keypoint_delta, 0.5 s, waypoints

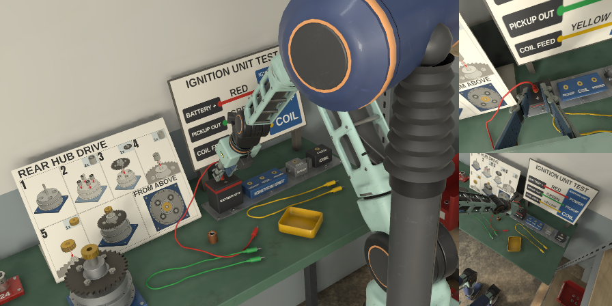R -102 742 1219, -34 77 54, 85 1 52, 27. Base. Camera 861, -6 49 87, 99 12 0

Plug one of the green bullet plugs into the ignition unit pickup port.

R499443456545539455533524470 B500500500
